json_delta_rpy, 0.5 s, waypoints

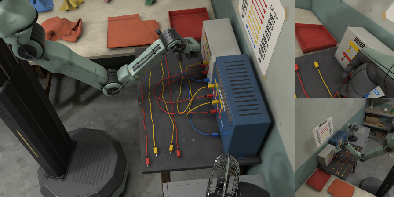R 632 297 122, -13 11 -99, 72 69 -2, 8, tips 20 37 148, 21 76 150, 8 52 89, -13 48 80. Base. Camera 713 -761 1222, -16 58 -80, 98 17 -7

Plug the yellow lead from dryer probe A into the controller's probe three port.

{"arm": {"position": {"x": -29.7, "y": 64.4, "z": -41.5}, "rotation": {"roll": 18.6, "pitch": 17.2, "yaw": -20.1}, "index": {"index_x": -0.5, "index_y": 0.5, "index_z": 0.0}, "middle": {"middle_x": -0.1, "middle_y": 0.2, "middle_z": -0.5}, "ring": {"ring_x": 0.0, "ring_y": 0.0, "ring_z": -0.4}}}
